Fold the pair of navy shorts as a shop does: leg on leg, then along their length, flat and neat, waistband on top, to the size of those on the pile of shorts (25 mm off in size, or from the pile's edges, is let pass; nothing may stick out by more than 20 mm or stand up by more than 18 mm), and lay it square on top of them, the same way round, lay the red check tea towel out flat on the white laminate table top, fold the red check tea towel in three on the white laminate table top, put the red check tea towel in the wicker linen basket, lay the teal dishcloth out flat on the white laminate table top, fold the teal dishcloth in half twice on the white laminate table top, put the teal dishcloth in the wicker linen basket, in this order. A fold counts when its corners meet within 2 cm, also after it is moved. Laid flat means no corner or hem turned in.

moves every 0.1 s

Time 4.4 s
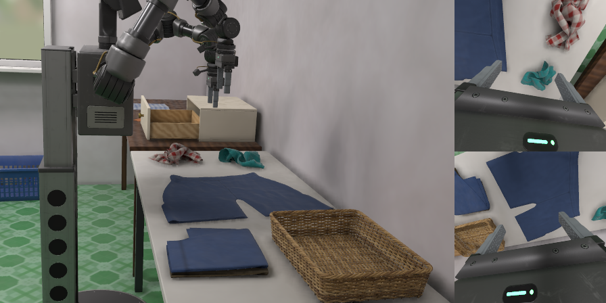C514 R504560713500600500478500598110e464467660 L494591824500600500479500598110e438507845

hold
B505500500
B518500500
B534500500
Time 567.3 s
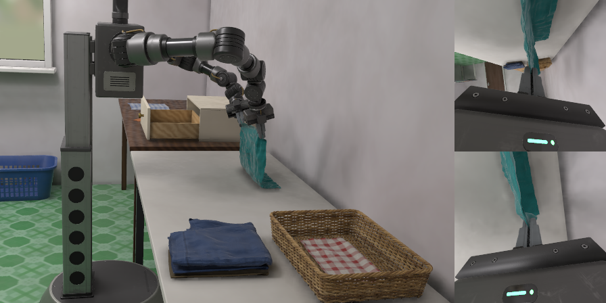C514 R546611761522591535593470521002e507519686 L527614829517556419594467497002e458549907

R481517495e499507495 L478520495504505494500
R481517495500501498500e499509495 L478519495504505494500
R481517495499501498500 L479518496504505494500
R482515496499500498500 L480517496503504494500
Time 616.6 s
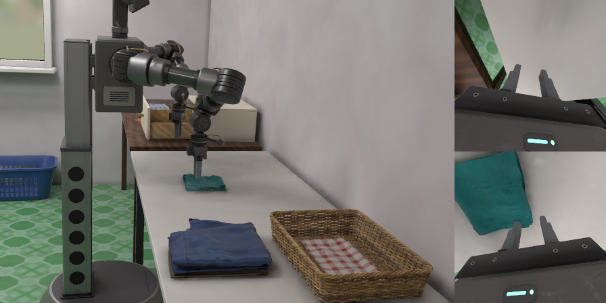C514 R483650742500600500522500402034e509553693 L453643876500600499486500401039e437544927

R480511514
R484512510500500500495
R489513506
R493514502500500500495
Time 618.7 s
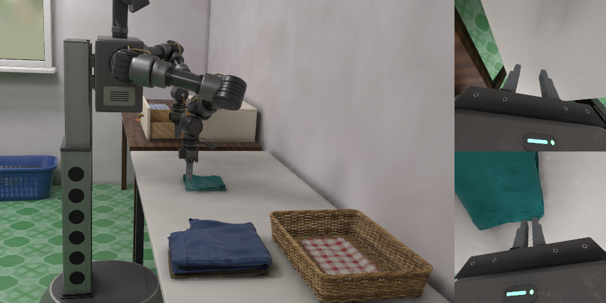C514 R476655747500600500522500402010e511560707 L453643876500600499486499401039e437544927

R496491532
R495495532
R494498533
R494501532
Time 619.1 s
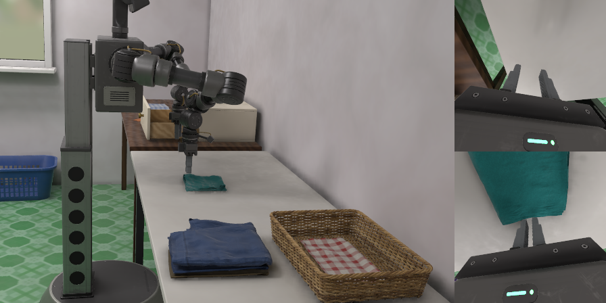C514 R474652763500600500522500402010e512559723 L453643876500600499486499401039e437544927

R494504531e496503534
R494505528e495503530
R496507521e496504521
R498509512
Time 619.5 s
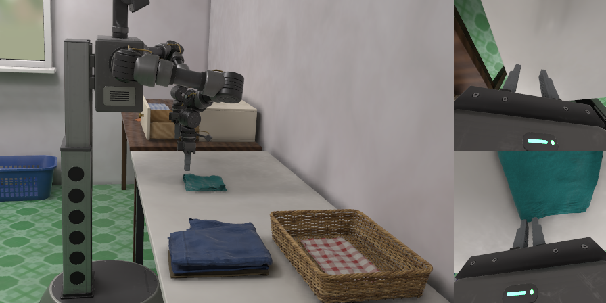C514 R472654775500600500522500402010e511560735 L453643877500600499486499401039e437544927

R499514504
R500519499
R501520497
R501516497
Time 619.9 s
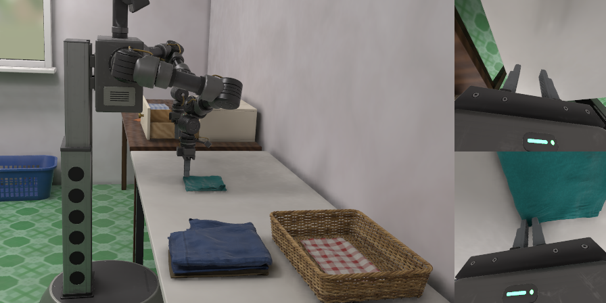C514 R471660775500600500522500402010e509566735 L453643876500600499486499401039e437544927

R500510498
R500505499
hold
R500497500
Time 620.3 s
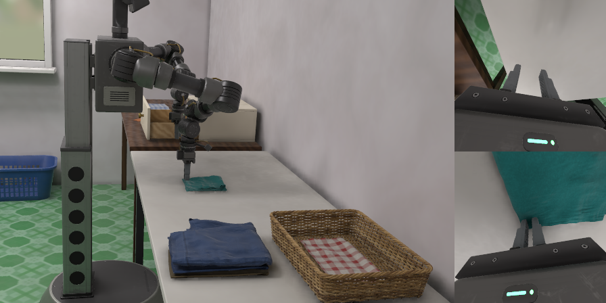C514 R472664775500600500522500402010e509568734 L453643876500600499486499401039e437544927

R501487501
R501477502500500500510
R502476503
R504479503500500500523
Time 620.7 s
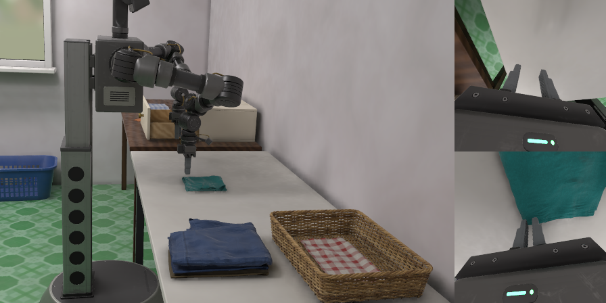C514 R472656775500600500522500402016e510562735 L453643876500600499486499401039e437544927

R507483505
R511485506500500500514
R514487507
R514488508
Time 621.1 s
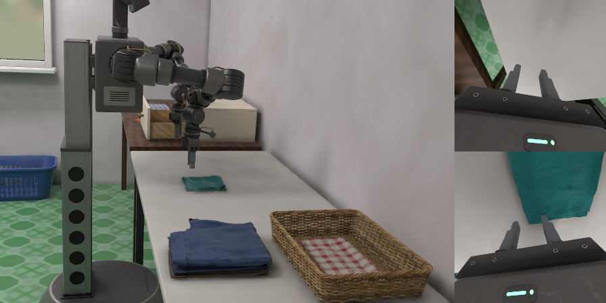C514 R477649778500600500522500402045e511556735 L453643876500600499486499401039e437544927

R509493505
R503498502
hold
hold
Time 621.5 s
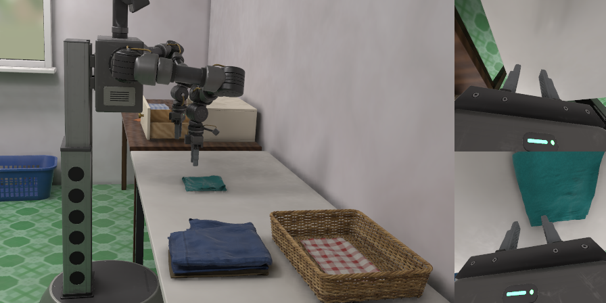C514 R479648779500600500522500402045e511554735 L453643876500600499486499401039e437544927

R512500489500500500495
R525501478
R530502473
R527502474500500500495e503494466
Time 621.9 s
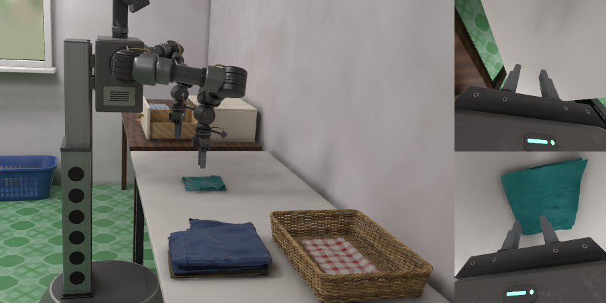C514 R488648771500600500522500402035e513553724 L453643876500600499486499401039e437544927

R526502476e501495470
R524503479500500500495e500496471
R523503480
R523504480500500500495
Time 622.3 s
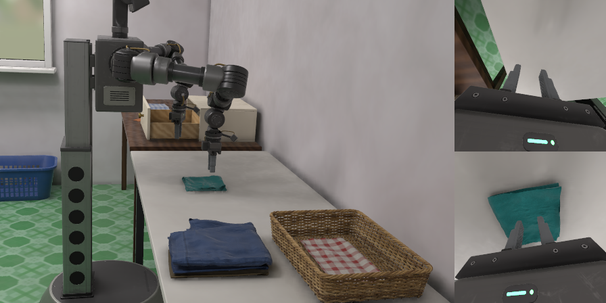C514 R499650761500600500522500402025e513551711 L453643877500600499486499401039e437544927

R521506481
R520508483500500499495
R519510484
R516512487500500500495
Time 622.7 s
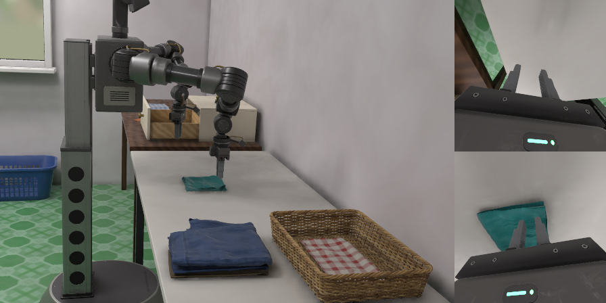C514 R506653755500600500522500402020e512553703 L453643876500600499486499401039e437544927

R511515490
R506517492500500500495
R504518495
R502518497
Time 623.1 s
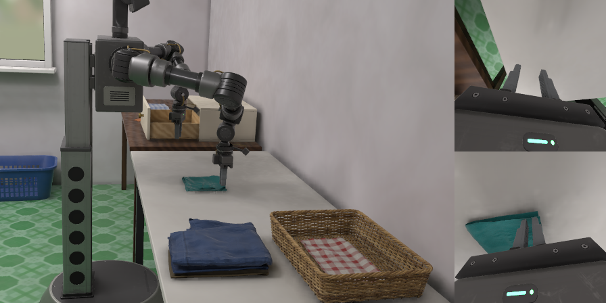C514 R510661751500600500522500402010e511557700 L453643876500600499486499401039e437544927

R501513499
R500508500
R500503500
R500498500
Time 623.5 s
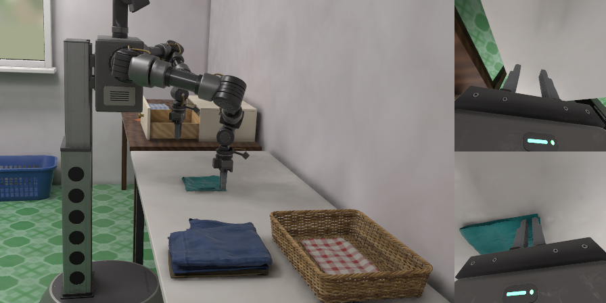C514 R510664751500600500522500402010e510560701 L453643876500600499486499401039e437544927

R500488500
R499479501500500500507
R496476505
R492478511500500500517
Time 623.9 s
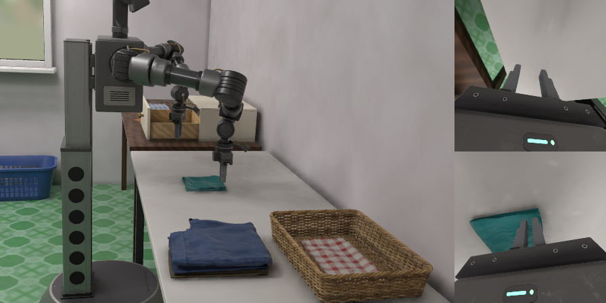C514 R509657752500600500522500402010e511555700 L453643876500600499486499401039e437544927

R487482520e504488519
R483485527500500500512e505489527
R480489530
R478492530500500500505
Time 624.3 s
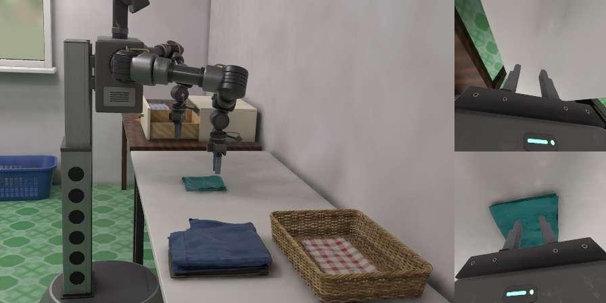C514 R502650764500600500522500402040e513551710 L453643876500600499486499401039e437544927

R479496528
R480500526500500500504
R481502524
R480503524500500500505
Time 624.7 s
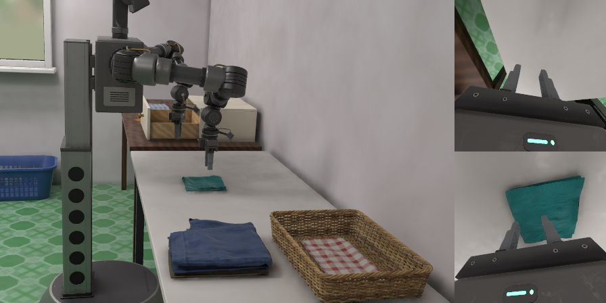C514 R493650775500600500522500402049e513553723 L453643876500600499486499401039e437544927

R479506524
R480508522
R488505513
hold
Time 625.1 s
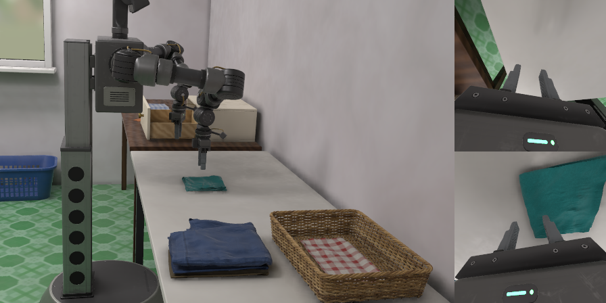C514 R487652782500600500522500402050e511557734 L453643877500600499486499401039e437544927

R500500500
hold
hold
hold
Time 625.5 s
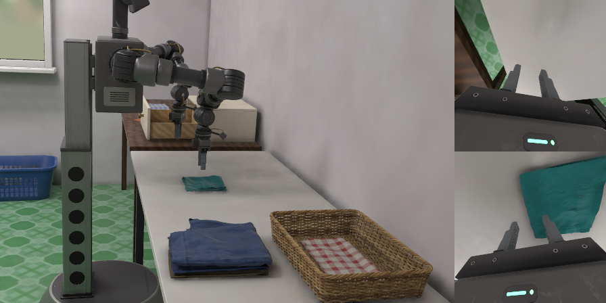C514 R487652782500600500522500402050e511557734 L453643876500600499486499401039e437544927

hold
hold
hold
R500504499
R500509499500500500497
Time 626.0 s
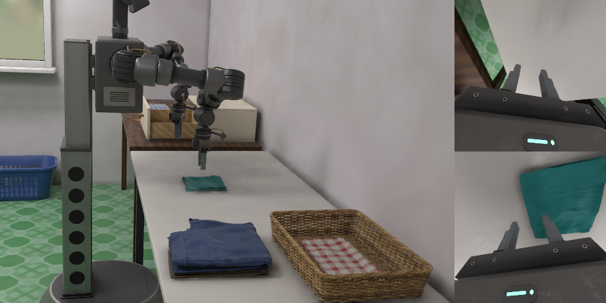C514 R487652782500600500522500402050e511557734 L453643876500600499486499401039e437544927

R500514499
R500518499
R500520500499500500500
R500519500498500499500
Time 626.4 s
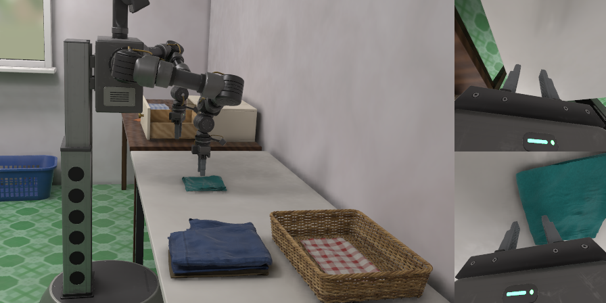C514 R487660782500600500522500402047e510563734 L453643876500600499486499401039e437544927

R500515500497500499500
R500511500498500500497
R500505499499500500500
R500502498500500500496
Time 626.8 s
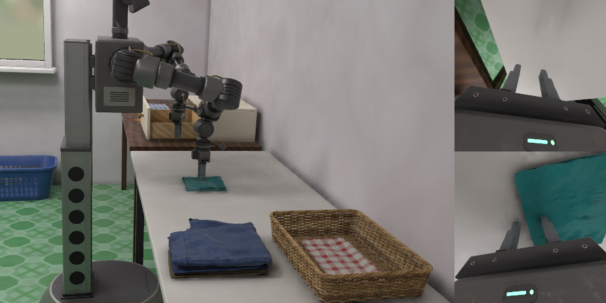C514 R487665782501600497522497402044e509566737 L453643877500600499486499401039e437544927

R500501497
R500500497500500500495
R501501497
R501501498499500500496
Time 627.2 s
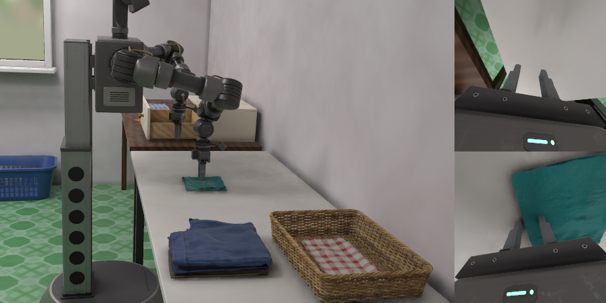C514 R487664781501600496522496403035e509566736 L453643876500600499486499401039e437544927

R501501497e500497502
R500501497500500500495
R500500497500500500500
R500501497499500500495
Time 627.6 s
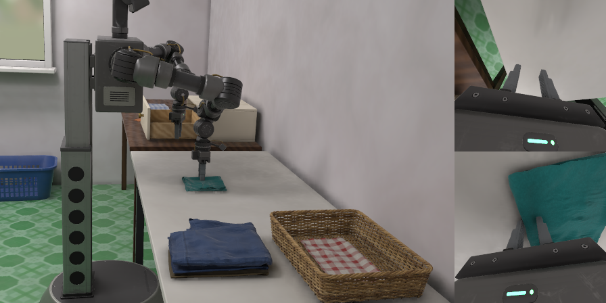C514 R487664780501600495522495403026e510565736 L453643876500600499486499401039e437544927

R501501497
R501500497500500500495
R501501497
R500501497500500500496
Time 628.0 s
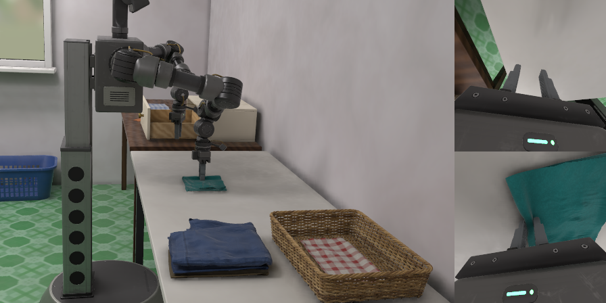C514 R488664779501600495522495403016e510565735 L453643876500600499486499401039e437544927

R500500497
R501501497500500500496
R501501497
R501500497
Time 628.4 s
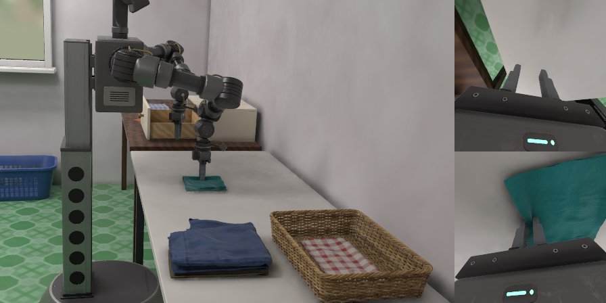C514 R488664778501600495522495403012e510565734 L453643876500600499486499401039e437544927

hold
R500501498500500500497
R500501499500500500496
hold
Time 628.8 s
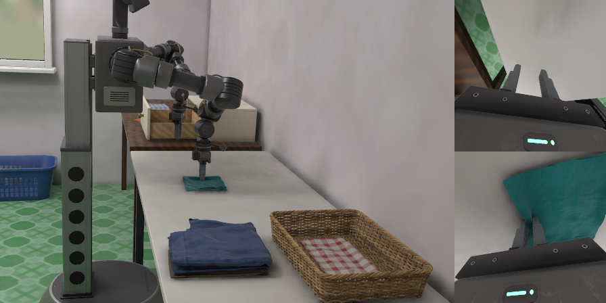C514 R488664777501600495522495403012e510565734 L453643876500600499486499401039e437544927

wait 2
R500497500 L501499499
R500492499499500500500 L502498499
R500489499 L504496499
R500487499499500499500 L504496499
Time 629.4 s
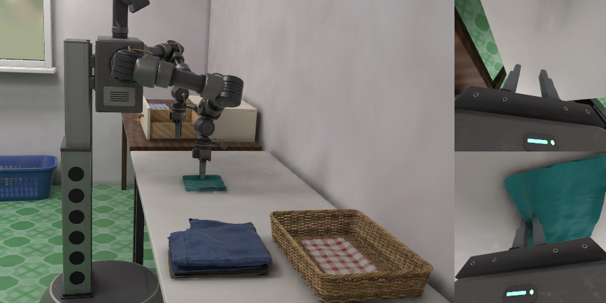C514 R488662777501600494522494403011e510563734 L454642876500600499486499401039e437543927

R500485498499500499500 L504496499
R501484497498500500500 L505495499
R501483496497500500500e501480508 L506495499
R501482494496500499500e501471512 L506495498
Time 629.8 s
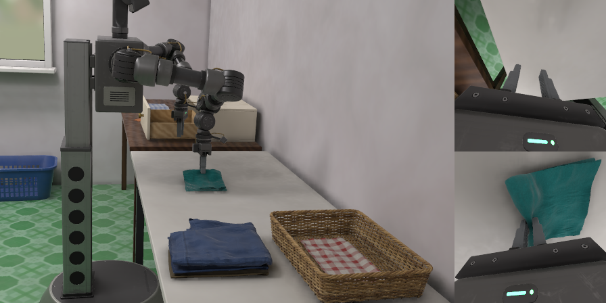C514 R488655776502600491522491403011e511557735 L456640876500600499486499401039e438542926

R502480493495500499500e500474511 L506494498
R502480491495500499500e500479506 L506494499
R502480489496500499500e500476505 L507493499e502497498
R503481488496500499500e499471505 L507493498e505493496
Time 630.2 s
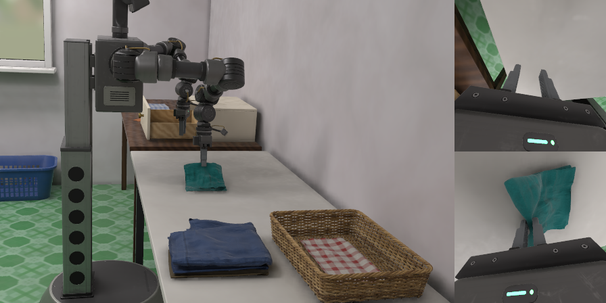C514 R489648773503599485522485404011e511546739 L458638875500600499486499401039e440540926

R503481487496500499500e499474502 L507493498
R504481486497500499500 L507493498
R505481484497500500500 L507494498
R505480483497500500500 L508493498
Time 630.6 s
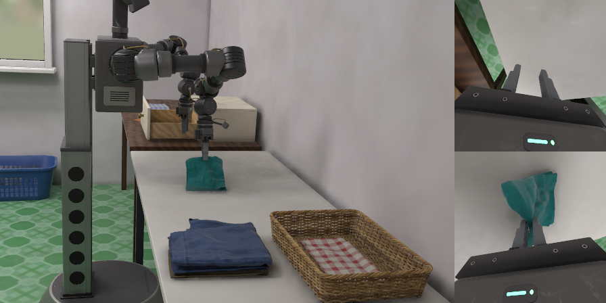C514 R490640767505598481521480404011e511536737 L461635874500600499487499401039e441537924

R505481483497500500500 L508493497
R505480485497500499500e498475493 L507492498
R505479487e495469496 L508492498
R505479489e496471491 L507493498
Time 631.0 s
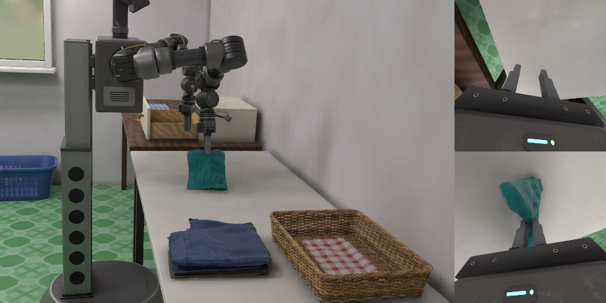C514 R493631760506597477521476405011e510526733 L465632873500600499486499401039e443534923

R507479491 L507493498
R509479491 L508493498
R509479492 L507493498
R508479494 L507493499
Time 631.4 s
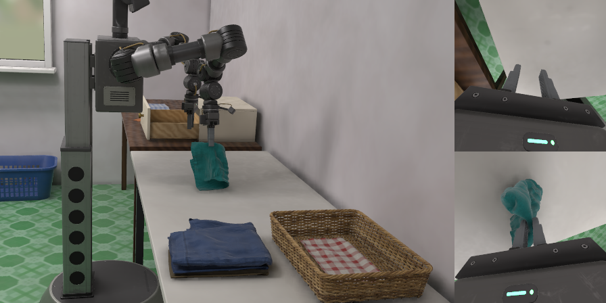C514 R496621756506597477521476405011e509517727 L468629872500600499486499401039e444532921

R508480497 L507494499
R508481498 L506494498
R508482498 L506494498
R508483498 L506494498
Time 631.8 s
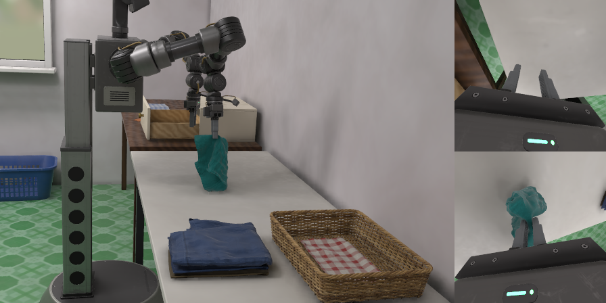C514 R499614755506597477521476405011e507510723 L471626872500600499486499401039e445530920

R508485498 L506495498
R508486499 L505496499
R508486500 L504496499
R507487501 L504496499
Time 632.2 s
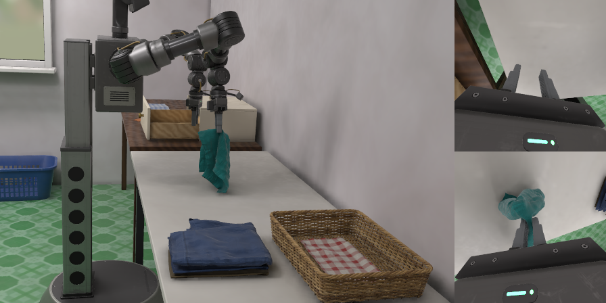C514 R503606754506597476521476405011e505506720 L473624871500600499486499401039e446529919

R506489501e495490498 L504496499
R505492500e496492499 L503497500
R503495500
hold
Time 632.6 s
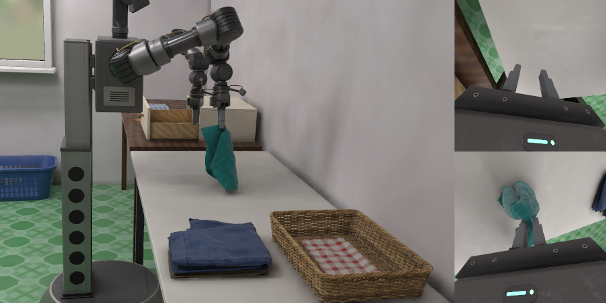C514 R505603754506597476521476405011e504503719 L474623871500600499486499401039e447528919

hold
hold
hold
hold
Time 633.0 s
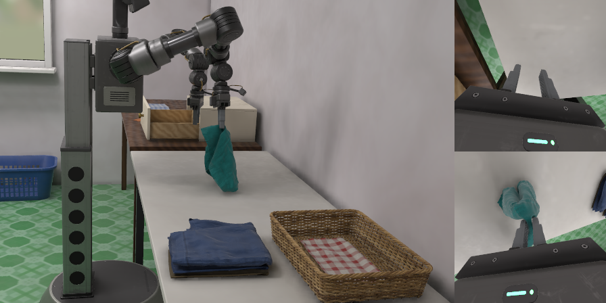C514 R505603754506597476521476405011e504503719 L474623871500600499486499401039e447528919

hold
hold
hold
hold
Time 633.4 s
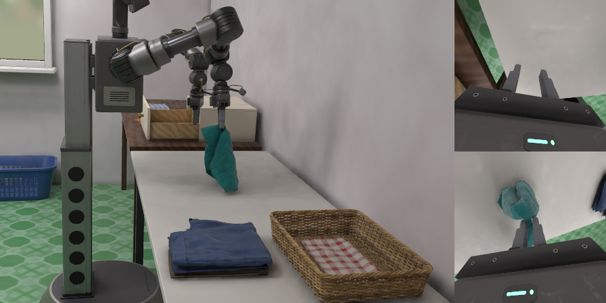C514 R505603754506597476521476405011e504503719 L474623871500600499486499401039e447528919

hold
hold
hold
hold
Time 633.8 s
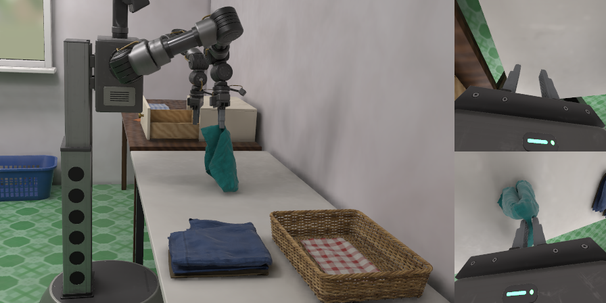C514 R505603754506597476521476405011e504503719 L474623871500600499486499401039e447528919

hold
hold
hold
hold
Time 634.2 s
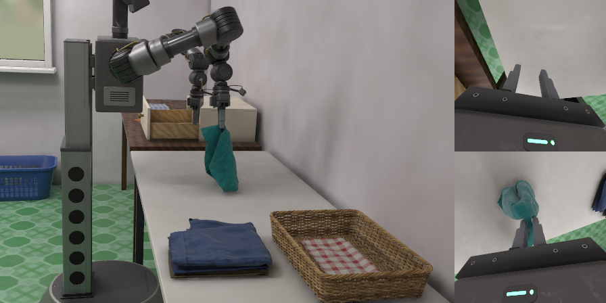C514 R505603754506597476521476405011e504503719 L474623871500600499486499401039e447528919

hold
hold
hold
R501504496502500501500
R501509491504500501500
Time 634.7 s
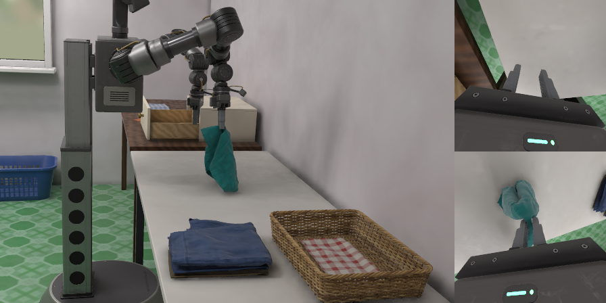C514 R505603754505597477522477405011e504504718 L474623871500600499486499401039e447528919

R502513488505500501500
R503514486505500501500
R502515485506500501500
R502516484507500502500
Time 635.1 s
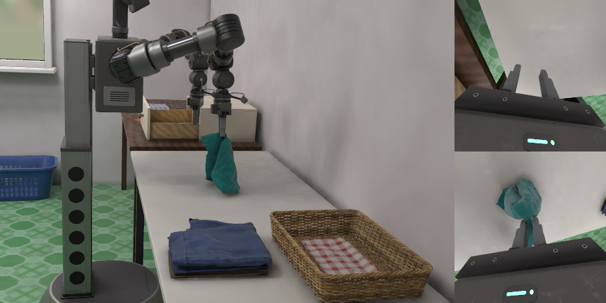C514 R506610748503599486522486403011e506509707 L474623871500600499486499401039e447528919

R503518483507500502500
R503519482508500502500
R503520482508500501500
R503521481508500502500
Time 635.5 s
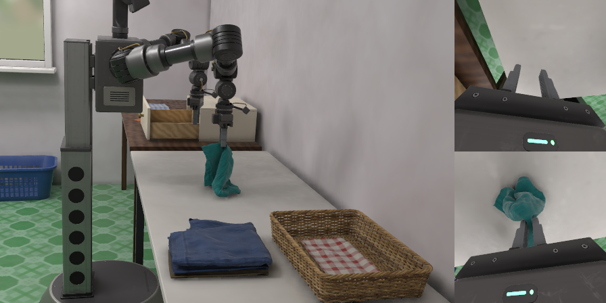C514 R507617741501600496522496403011e505517691 L474623871500600499486499401039e447528919

R503521481507500502500
R504521481506500501500
R503522480506500501500e490528465
R504523480506500501500
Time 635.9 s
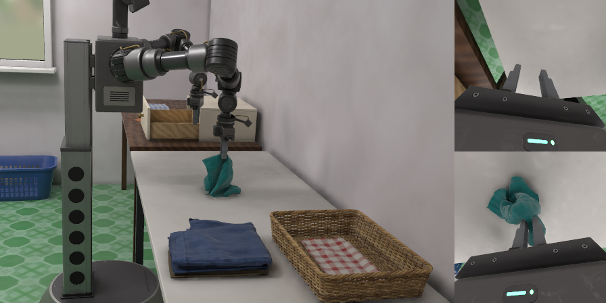C514 R509627733499600506522506403011e502528676 L474623871500600499486499401039e447528919

R503523480506500501500
R503523480506500501500
R503522481506500501500
R504521481506500501500
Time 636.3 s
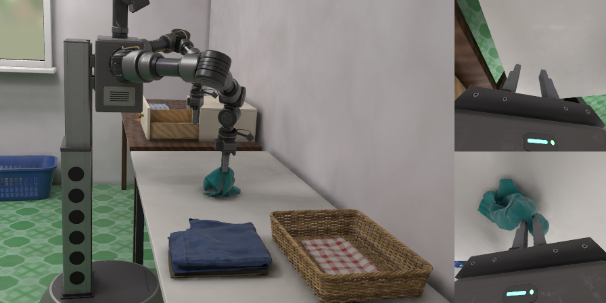C514 R510637724497599515522515404011e496537664 L474623871500600499486499401039e447528919

R503520482505500501500e484523476
R503519482505501501500e485520479
R503518482504501501500e487515484
R504517483504500501500e489510488
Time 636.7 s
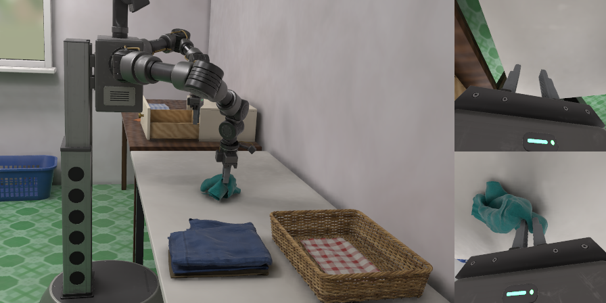C514 R512646715495597522521523405011e489545655 L474623871500600499486499401039e447528919

R502516485503500501500
R503513487503500500500
R502512488502500500500
R502510489502500501500
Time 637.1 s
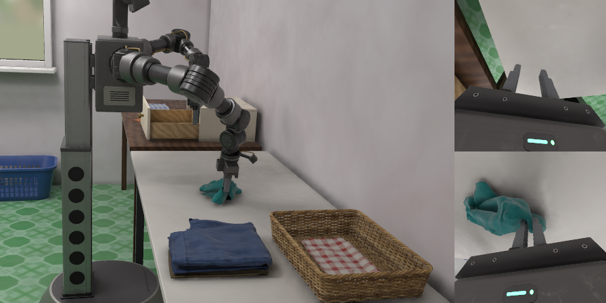C514 R513652710494596526521527406011e486548652 L474623871500600499486499401039e447528919

R501506494
R500502498
L500500500
hold
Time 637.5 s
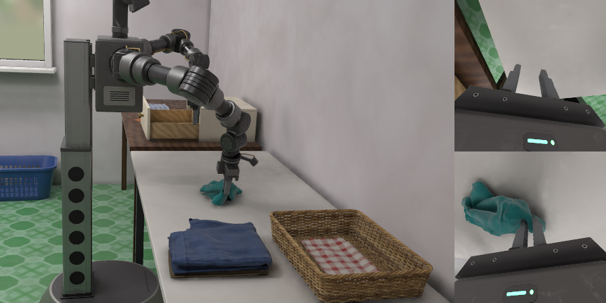C514 R513653709494596527521528406011e485549651 L474623871500600499486499401039e447528919

R500500500500500500506
hold
R500499500499500499510
R500499500499500499507
